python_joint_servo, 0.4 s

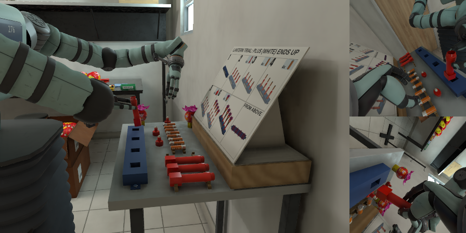R joints 73 -6 -90 91 7 -90 38, 386 244 897, 97 -1 -25, 1 100 -1, 18, tips 13 24 104, 18 54 106, 3 54 106. L joints 57 54 -29 71 142 -117 -16, 521 271 933, -24 -3 -97, -12 99 0, 39, tips 13 -14 104, 18 -66 105, 3 -66 105. Torso joints 230. Base. Camera 405 -629 1107, 14 95 -28, 99 -15 0
right.servo_j([1.269, -0.102, -1.574, 1.581, 0.125, -1.569, 0.667])
right.gripper.move(0.018)
right.move_thumb(0.013, 0.024, 0.104)
right.move_index(0.018, 0.054, 0.106)
right.move_middle(0.003, 0.054, 0.106)
left.servo_j([0.995, 0.935, -0.509, 1.245, 2.486, -2.037, -0.280])
left.gripper.move(0.039)
left.move_thumb(0.013, -0.014, 0.104)
left.move_index(0.018, -0.066, 0.105)
left.move_middle(0.003, -0.066, 0.105)
torso.move(0.230)
base.move(0.000, 0.000, 0.000)

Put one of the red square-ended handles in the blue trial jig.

right.servo_j([1.288, -0.058, -1.553, 1.625, 0.180, -1.486, 0.645])
right.gripper.move(0.003)
right.move_thumb(0.014, 0.031, 0.102)
right.move_index(0.018, 0.050, 0.104)
right.move_middle(0.003, 0.052, 0.105)
left.gripper.move(0.040)
left.move_thumb(0.012, -0.013, 0.104)
